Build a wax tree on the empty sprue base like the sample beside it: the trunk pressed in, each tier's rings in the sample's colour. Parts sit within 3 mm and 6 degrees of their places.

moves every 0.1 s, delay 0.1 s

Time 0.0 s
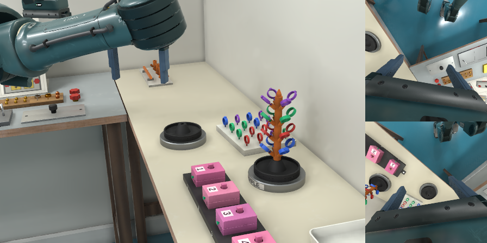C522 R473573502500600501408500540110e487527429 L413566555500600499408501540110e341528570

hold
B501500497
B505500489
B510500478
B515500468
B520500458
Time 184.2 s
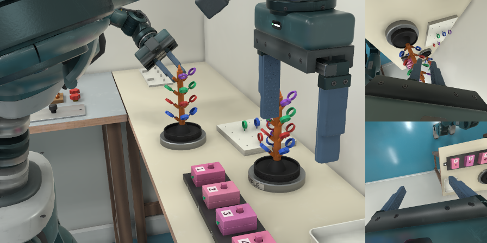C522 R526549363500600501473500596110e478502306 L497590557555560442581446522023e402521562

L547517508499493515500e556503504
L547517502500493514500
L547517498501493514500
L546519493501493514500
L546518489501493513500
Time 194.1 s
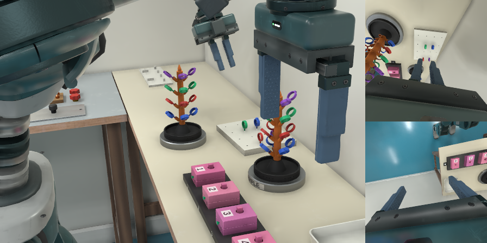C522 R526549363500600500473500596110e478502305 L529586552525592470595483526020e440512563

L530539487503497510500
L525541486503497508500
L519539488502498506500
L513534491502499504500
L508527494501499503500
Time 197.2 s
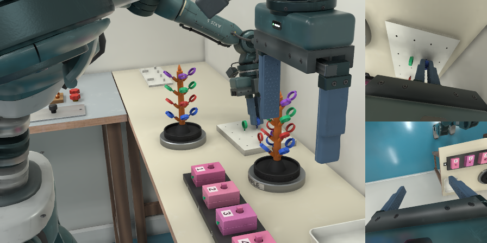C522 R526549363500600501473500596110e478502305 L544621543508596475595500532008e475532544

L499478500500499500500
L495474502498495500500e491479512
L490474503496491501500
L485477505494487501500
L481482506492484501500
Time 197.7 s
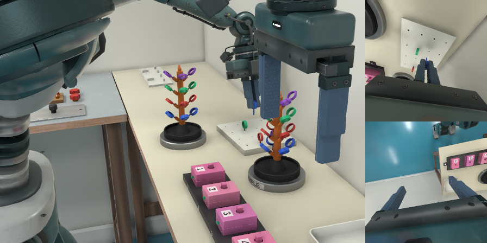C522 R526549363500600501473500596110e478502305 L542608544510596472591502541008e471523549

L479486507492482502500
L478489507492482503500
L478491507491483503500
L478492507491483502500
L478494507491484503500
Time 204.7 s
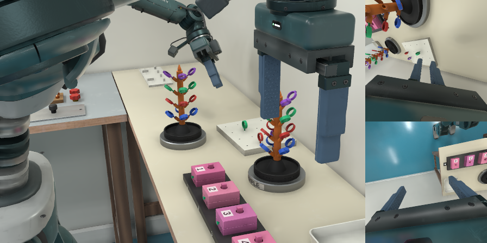C522 R526549363500600501473500596110e478502305 L522601566530580448531543585021e444524562

L523504491510514495500
L521505488510514496500e523497490
L519505486509515496500
L518505482509515496500
L515506479509515496500
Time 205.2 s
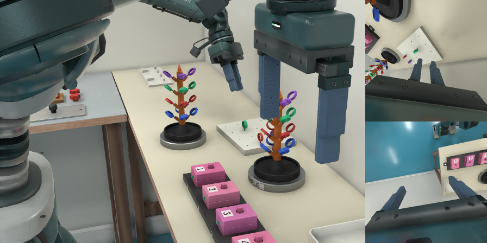C522 R526549363500600501473500596110e478502306 L534603560523587456557525579021e458524557

L514506476509515496500
L512506473509515497500
L510507469508516498500
L507508466508516498500
L505509464508516498500
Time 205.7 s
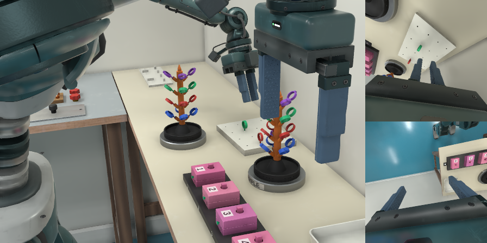C522 R526549363500600501473500596110e478502306 L541607545516592465579510561021e466523553

L503508463507515498500
L501509462506514499500
L499510465505513499500
L499509470504511499500
L498508478503508500500
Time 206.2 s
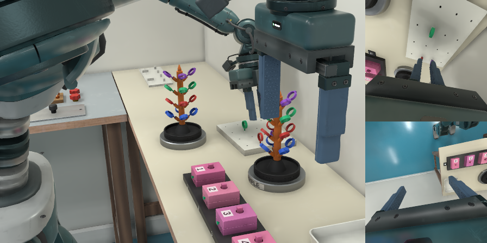C522 R526549363500600501473500596110e478502306 L543612525510596473592501538021e472521548

L498507486502505500500
L499505493502503500500
L500502497
hold
hold
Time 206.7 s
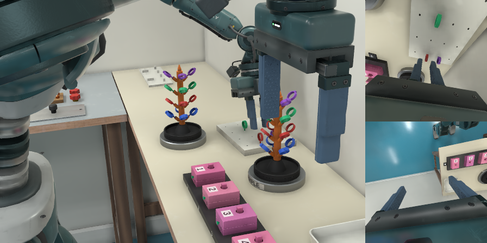C522 R526549363500600501473500596110e478502306 L543614519508597476595500531021e476521545

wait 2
L500507499
L501514499499500500500
L501516498
L501514498
L501510498
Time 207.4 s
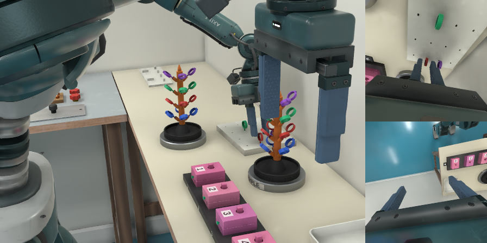C522 R526549363500600501473500596110e478502306 L543620519508596475595501531021e477524544

L501506499
hold
hold
L500500500500500500479
hold
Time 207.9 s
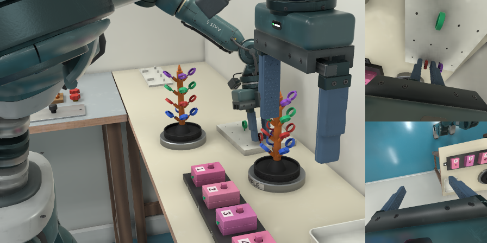C522 R526549363500600501473500596110e478502306 L543622519508596475595501531020e477527543

hold
hold
L500499500
L500496500
L500492500
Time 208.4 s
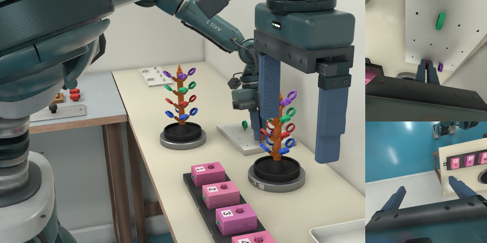C522 R526549363500600501473500596110e478502306 L543622519508596475595501531006e477526543

L499484500
L499478501500501500500
L499476505499505499500
L498476510498509499500
L495479517496512498500
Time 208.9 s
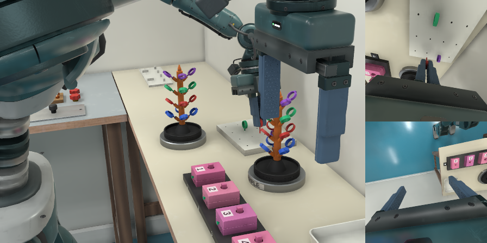C522 R526549363500600501473500596110e478502306 L543612520508596474596500526006e475521545

L493482521495515497500
L491486522495517496500
L490488522495517496500e486499510
L488489521495517496500
L487490521495517495500
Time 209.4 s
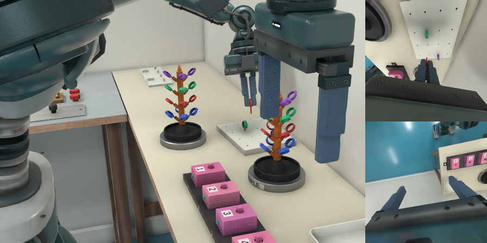C522 R526549363500600501473500596110e478502306 L538603532505593464600494498006e467520551

L486493519495517495500
L486493518494517495500
L486494517494517495500
L485494516494516494500
L484494514494516493500
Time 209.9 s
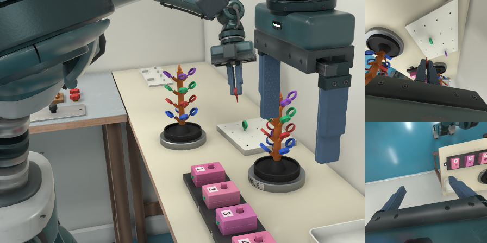C522 R526549363500600501473500596110e478502305 L530598541501588453593482468006e461522555

L482495514494516493500
L482496513494515493500
L481496512494515493500
L480497510494515492500
L480497509494515492500
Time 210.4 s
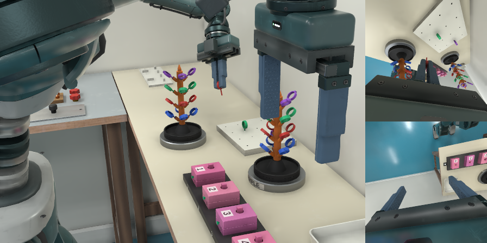C522 R526549363500600501473500596110e478502305 L519596548498583444576465446006e454524559

L479497508493515492500
L478497507493515492500
L478498505493514491500
L477498504493514491500
L476499502493514490500
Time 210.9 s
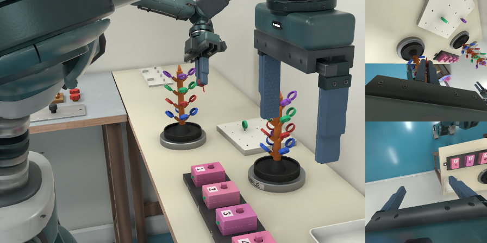C522 R526549363500600501473500596110e478502305 L507594552494576435552447433006e446526562

L477499500493513490500
L477500499493512491500
L478501498493512491500
L482502496494510493500
L487503495495507494500
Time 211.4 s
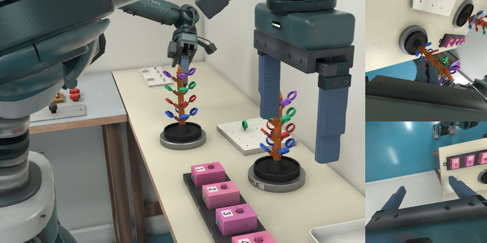C522 R526549363500600501473500596110e478502306 L495594551491568428524431432006e437527564

L492503495497505496500
L495503496498503497500
L498502497
hold
hold
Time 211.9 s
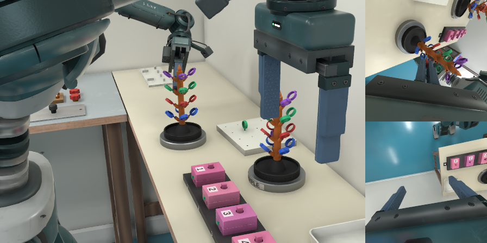C522 R526549363500600501473500596110e478502306 L492595549491566425515427434006e434528564

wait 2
L500503498501501500500
L501505496
L501506495e505498500
L500505496e504498500
L500502497500500500500
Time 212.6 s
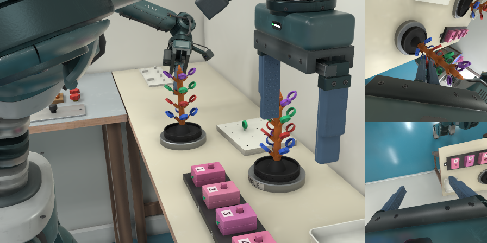C522 R526549363500600501473500596110e478502306 L492598547490566426515427433006e435528564

hold
L500500500
hold
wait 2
L501500499500500501500
L501501498
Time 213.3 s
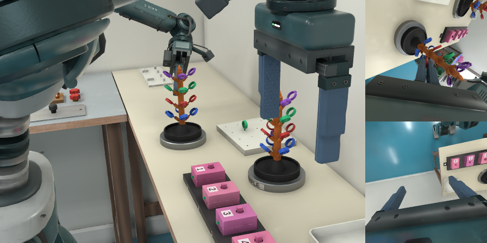C522 R526549363500600501473500596110e478502305 L492598547490566426515427433006e435527564

L500503497
L500504496
L501504496
L501504496
L501503497
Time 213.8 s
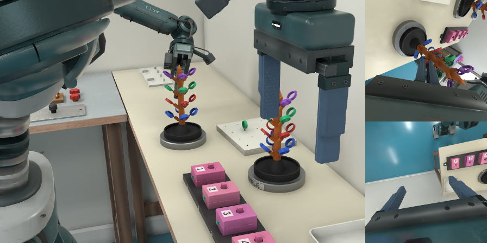C522 R526549363500600501473500596110e478502305 L493600545489566426516427433006e436528564

L500502498
L500501499
hold
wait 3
L500501500499500500510
hold
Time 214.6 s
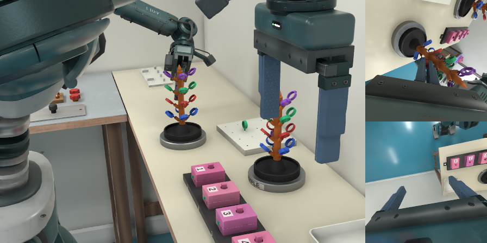C522 R526549363500600501473500596110e478502305 L493600544489566426516427433006e436528564

hold
hold
L500498501
L499496504
L498491509
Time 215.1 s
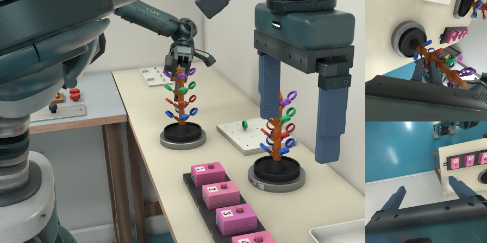C522 R526549363500600501473500596110e478502305 L493600544489565425516427434016e436529564

L498486514
L499484515502499501504
L501484514503496504500
L505486511505492507500
L509489507506489509500
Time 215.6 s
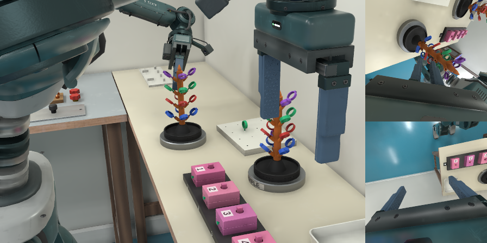C522 R526549363500600501473500596110e478502305 L492593551490567426519429432020e435526564

L513492504507488510500
L514494502508487510500
L515496500508486510500
L515497498507486510500
L515498497507486509500
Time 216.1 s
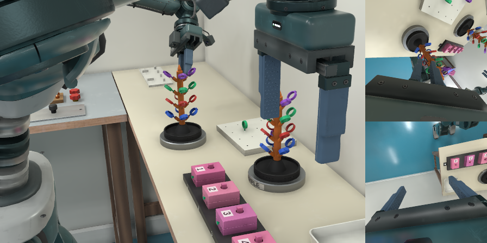C522 R526549363500600501473500596110e478502306 L499589553493575434548444432020e436523564

L515499497507486508500
L516500497507486508500
L516501497507485509500
L516501496507485508500
L516502495507485507500
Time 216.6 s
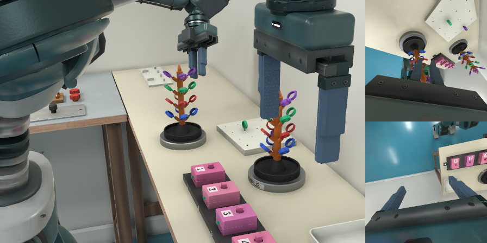C522 R526549363500600501473500596110e478502305 L507589552496582442573463443020e441522563

L516503495506484507500
L516504496506484507500
L516505495506484507500e511495497
L516505495506484506500e512495497
L516506494506484506500e511497496
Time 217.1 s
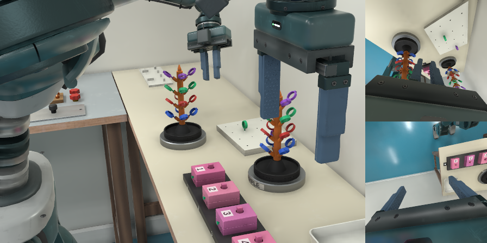C522 R526549363500600500473500596110e478502305 L516591550500588452591480464020e446520562

L516508494506483506500e511498495
L517509494506483505500e512499495
L516510494506483505500e513498493
L516513493505483505500
L517515493505483504500
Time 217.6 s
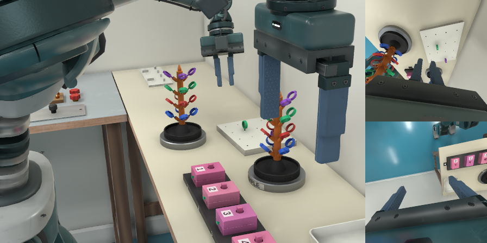C522 R526549363500600501473500596110e478502305 L525595546504593463600493493020e453519559

L516518493505483503500
L515522493505484503500
L513525493504486503500
L510526494503489502500
L506524495502492501500
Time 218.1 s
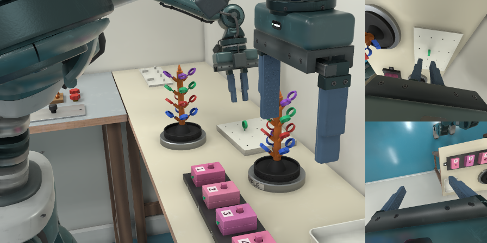C522 R526549363500600501473500596110e478502305 L534606543507596472597500523020e462521555

L504519497502495500500
L502512499
hold
hold
L500499500
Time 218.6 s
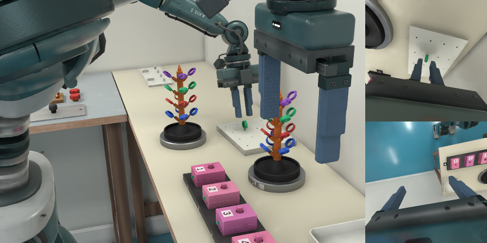C522 R526549363500600501473500596110e478502305 L536615541508597475595500531020e466525552

hold
hold
L500506499
L501512497500499500500
L501515497
L501514498
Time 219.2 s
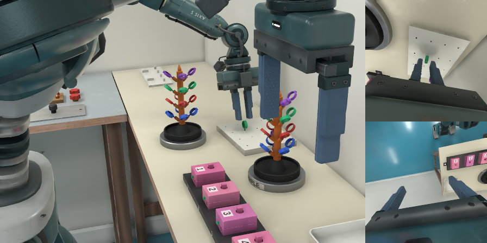C522 R526549363500600501473500596110e478502305 L536617541508597476595500531020e466527552

L501510498
L501506499
L500503500
hold
hold
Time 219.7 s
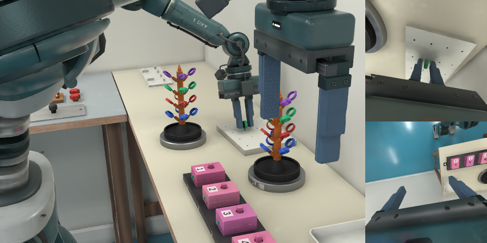C522 R526549363500600501473500596110e478502305 L536622540508597476595500532020e468529550

L500500500500500500480
hold
hold
hold
hold
hold
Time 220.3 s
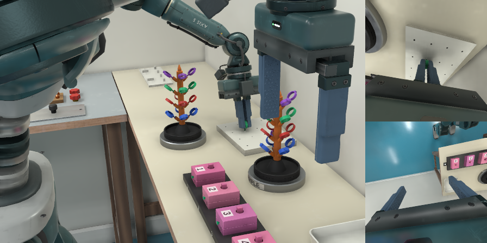C522 R526549363500600501473500596110e478502305 L536622540508597476595500532007e468529550

L500498500
L500494500
L499488500
L499481500
L498478501499503500500
L495481502498507499500
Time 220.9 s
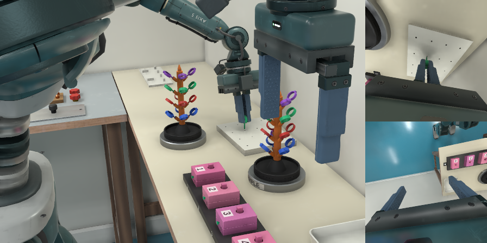C522 R526549363500600501473500596110e478502305 L536617540508597476595500532007e466526552

L491483504497511498500
L487484506495515498500
L485484507495518497500
L484485507495518496500
L484485507494517496500
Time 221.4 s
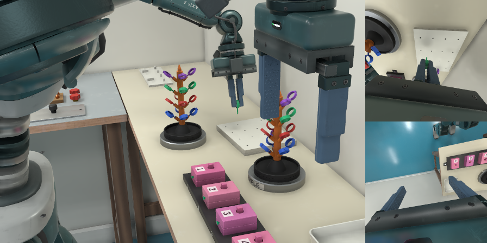C522 R526549363500600501473500596110e478502305 L531607542506595468600497509007e459523556

L483486507494517496500
L483487507494517495500
L483487507494517494500
L483487507494517494500
L483488507495517494500
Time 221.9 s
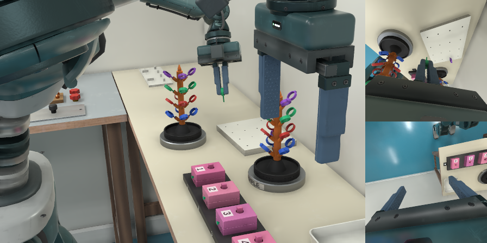C522 R526549363500600501473500596110e478502305 L521599546502590457597487478007e450523560

L483488506494516494500e489496505
L483488506494516493500
L483488506494516493500
L483489506493516493500
L484490506493516493500
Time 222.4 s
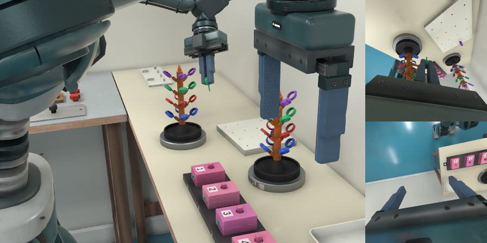C522 R526549363500600501473500596110e478503306 L512592549499585447583471452007e443521563

L484491506493515492500
L484491505493515491500
L483491505493515491500
L484491504493515491500
L484493503493514491500
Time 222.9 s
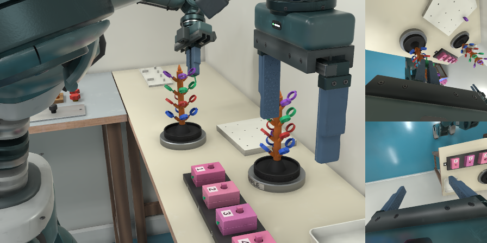C522 R526549363500600501473500596110e478503306 L503587552495578438559452436007e437522564

L484494502493514490500
L485494501492514490500
L486497500492513491500
L488500498493512491500
L491503495494510492500
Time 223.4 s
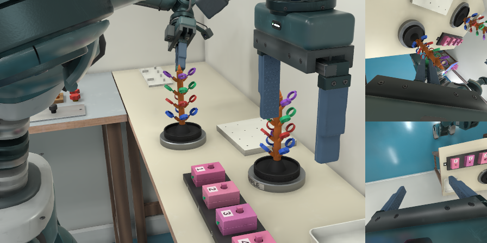C522 R526549363500600501473500596110e478503306 L494584553492570429531434431007e432523565

L494507491495508494500
L498509489497505496500
L501509490
L501508492
L501505495
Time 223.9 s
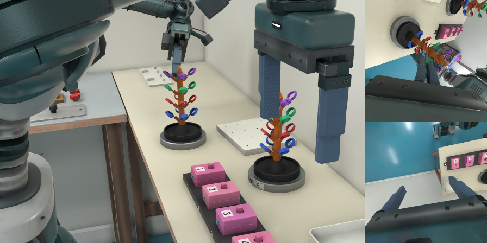C522 R526549363500600501473500596110e478503306 L492587548489566425515427433007e431525565

hold
L500501499
hold
hold
hold
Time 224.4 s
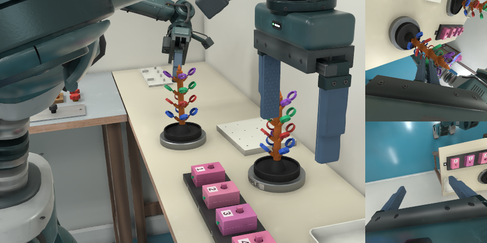C522 R526549363500600501473500596110e478503306 L492588547490566425515427433007e432526565

hold
L500501499
L500503498
L500504497
L501504496
L501504496
L501504496
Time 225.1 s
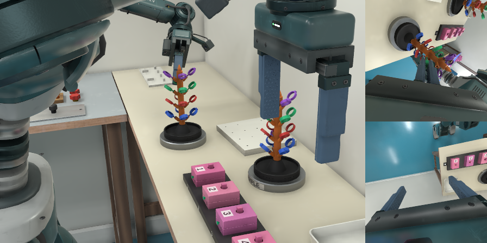C522 R526549363500600501473500596110e478503306 L492590545489566425515427433007e432526565

L501503497
L501502498
L500502499
hold
hold
hold
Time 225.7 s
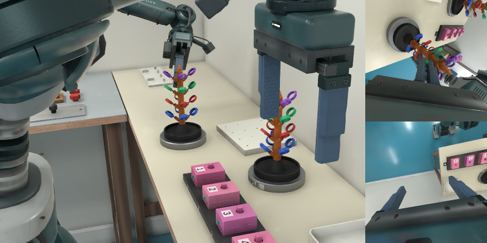C522 R526549363500600501473500596110e478503306 L493591544490566425515427434007e432526565

hold
L500501500500500500510
hold
hold
hold
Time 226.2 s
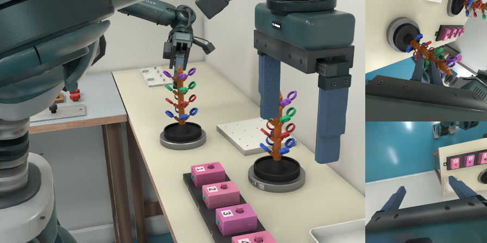C522 R526549363500600501473500596110e478503306 L493592544490566425515427434017e432526564

L499498501
L499496504
L499491509e499494500
L498486514
L498482517501498501503
